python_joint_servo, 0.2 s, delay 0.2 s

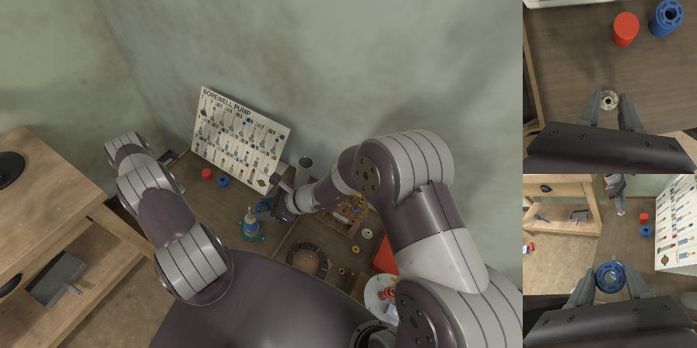R joints -37 23 38 104 104 37 21, 303 158 260, -7 68 -73, 99 12 1, 51. L joints 62 77 17 57 36 35 59, 352 570 44, 29 -17 -94, -49 -87 0, 32. Torso joints 820. Base. Head 24 56. Camera 7 32 924, 51 23 -83, 41 -91 0
right.servo_j([-0.643, 0.407, 0.658, 1.811, 1.812, 0.650, 0.363])
right.gripper.move(0.051)
left.servo_j([1.075, 1.347, 0.289, 0.991, 0.624, 0.617, 1.027])
left.gripper.move(0.032)
torso.move(0.820)
base.move(0.000, 0.000, 0.000)
head.move(0.420, 0.977)

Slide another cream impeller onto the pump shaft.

right.servo_j([-0.730, 0.503, 0.601, 1.705, 1.807, 0.614, 0.467])
right.gripper.move(0.047)
left.servo_j([1.076, 1.423, 0.268, 0.928, 0.612, 0.631, 1.014])
